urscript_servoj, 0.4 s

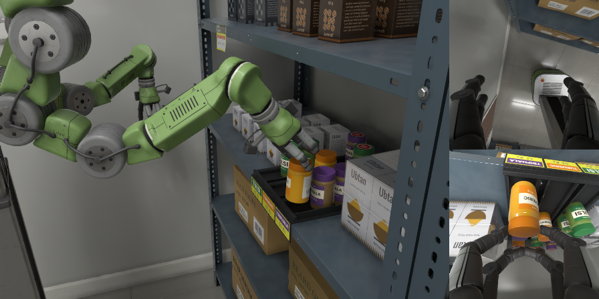R joints 28 -32 81 73 46 -102 -77, 542 -374 141, 64 -7 -77, 10 100 0, 44, tips 19 -29 146, 18 31 146, -18 5 139, -18 -5 139. L joints 24 -31 83 60 59 -147 125, 415 347 37, 0 0 -100, 0 -100 0, 126, tips 18 74 147, 18 -74 147, -18 -74 147, -18 74 147. Torso joints 746. Base. Camera 8 -985 496, 44 81 -39, 87 -49 -4
servoj([0.4902, -0.5539, 1.4122, 1.2736, 0.7984, -1.7749, -1.3521]) # right
rq_move(167) # right
set_thumb([0.019, -0.029, 0.146]) # right
set_index([0.018, 0.031, 0.146]) # right
set_middle([-0.018, 0.005, 0.139]) # right
set_ring([-0.018, -0.005, 0.139]) # right
servoj([0.4204, -0.5358, 1.4444, 1.0475, 1.0299, -2.5588, 2.1800]) # left
rq_move(0) # left
set_thumb([0.018, 0.074, 0.147]) # left
set_index([0.018, -0.074, 0.147]) # left
set_middle([-0.018, -0.074, 0.147]) # left
set_ring([-0.018, 0.074, 0.147]) # left
set_torso([0.746])
set_base([0.000, 0.000, 0.0000])

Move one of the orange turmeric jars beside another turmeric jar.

servoj([0.4883, -0.3675, 1.3522, 1.0932, 1.1068, -1.8599, -1.6777]) # right
rq_move(196) # right
set_thumb([0.019, 0.011, 0.127]) # right
set_index([0.018, -0.023, 0.116]) # right
set_middle([-0.018, -0.019, 0.124]) # right
set_ring([-0.018, 0.019, 0.124]) # right
servoj([0.4201, -0.5350, 1.4437, 1.0471, 1.0295, -2.5584, 2.1800]) # left
set_base([0.000, 0.000, -0.0001])
